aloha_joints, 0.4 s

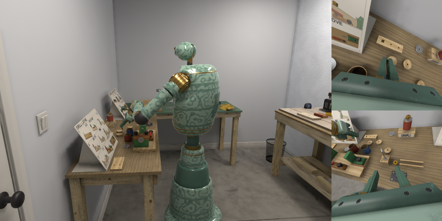R joints 71 77 -98 122 72 -20 -172, 428 -231 173, 51 59 -62, 75 -66 -2, 46. L joints 44 27 -64 102 42 -105 -52, 524 154 105, 62 18 -76, 48 -85 20, 5. Torso joints 439. Base. Camera -365 1502 619, 35 -90 -24, -93 -36 -1
[0.775, 0.480, -1.124, 1.779, 0.740, -1.839, -0.912, 0.05, 1.236, 1.341, -1.702, 2.136, 1.260, -0.343, -2.998, 0.41, 0.439, 0.000, 0.000, 0.000]

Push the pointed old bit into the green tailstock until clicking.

[0.715, 0.484, -1.029, 1.859, 0.881, -1.970, -0.765, 0.00, 1.834, 1.100, -2.434, 2.087, 1.166, -0.037, -2.972, 0.44, 0.438, 0.000, 0.000, 0.000]
